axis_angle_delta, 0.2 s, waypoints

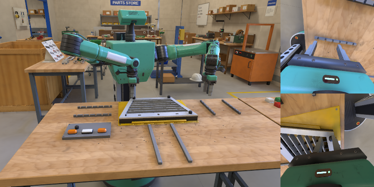R 334 -78 72, 0 0 -100, -97 25 0, 32. L 490 390 88, 0 -1 -100, 97 -26 0, 70. Base. Camera 1454 -451 509, -88 34 -34, 35 94 1

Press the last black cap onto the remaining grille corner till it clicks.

right position: 2.5 -4.4 0.1; rotation: 0.15 0.94 -0.31 0.1
left position: 0.0 -0.1 0.0; rotation: 0.99 0.11 -0.06 0.1
base: 0.0 0.0 0.0
